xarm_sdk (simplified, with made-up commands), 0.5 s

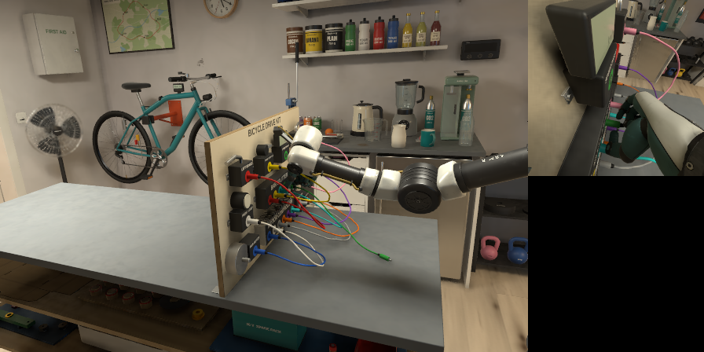R 515 -688 175, 43 -20 -88, -59 -80 -10, 12, tips 17 27 106, 18 65 107, 7 43 70, -10 40 60, -22 40 55. Base. Camera 673 433 560, -7 -96 -29, -99 8 -5
arm.set_servo_cartesian([514.5, -688.2, 175.3, -173.3, -27.7, -39.5])
arm.set_gripper_position(107)
arm.move_thumb(16.7, 27.0, 106.1)
arm.move_index(17.6, 64.9, 107.1)
arm.move_middle(6.7, 43.3, 70.3)
arm.move_ring(-9.7, 40.0, 60.3)
arm.move_little(-21.9, 40.4, 54.5)
base.move(0.0, 0.0, 0.0)

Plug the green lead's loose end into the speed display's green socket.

arm.set_servo_cartesian([486.6, -677.6, 221.9, -173.1, -26.7, -37.2])
arm.set_gripper_position(103)
arm.move_thumb(17.7, 29.1, 105.3)
arm.move_index(17.7, 64.3, 106.4)
arm.move_middle(5.8, 43.4, 73.9)
arm.move_ring(-9.7, 40.1, 65.0)
arm.move_little(-20.9, 39.9, 58.4)
base.move(0.1, 0.0, 0.0)
